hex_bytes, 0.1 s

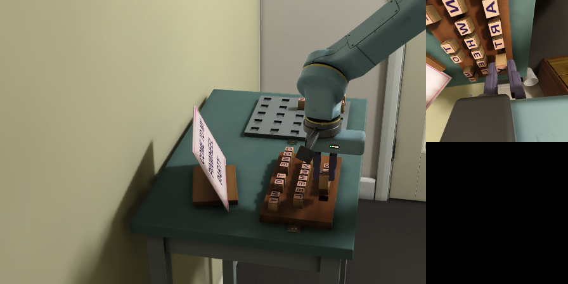R 181 622 1045, 0 100 0, 97 0 -25, 16. Camera 1516, -2 47 89, 100 4 0

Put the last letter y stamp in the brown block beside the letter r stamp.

801800858800800800E9A
